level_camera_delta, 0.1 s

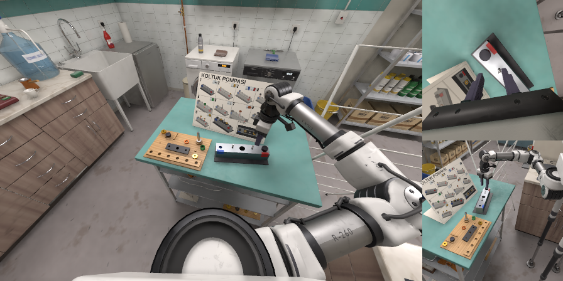R 214 464 415, 0 100 0, -54 0 -84, 40. Camera 1464, 0 75 66, 100 0 0

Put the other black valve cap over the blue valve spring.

R451487513500454501500
